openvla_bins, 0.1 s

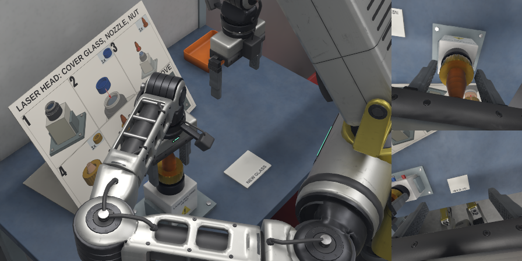R 81 -109 1181, 1 68 73, 68 -54 50, 110. L -53 76 1155, 0 68 73, -73 50 -46, 70. Base. Camera 1039, 0 -68 -73

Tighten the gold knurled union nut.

128 128 128 128 128 128 255 128 128 128 128 99 97 162 128 128 128
